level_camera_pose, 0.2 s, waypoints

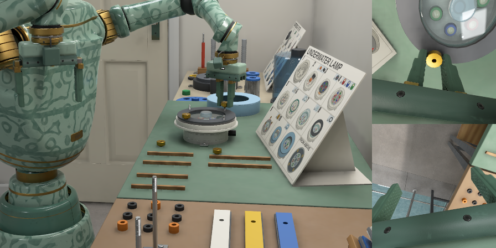R -288 282 1159, -1 100 0, 91 1 41, 110. L 119 404 1618, -1 100 0, -83 0 56, 23. Base. Camera 1319, 0 28 96, 100 0 0
R428570540499600500591501541110 L530601655499600500417500556023 B500500500

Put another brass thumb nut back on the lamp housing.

L530603654499600500417500556012
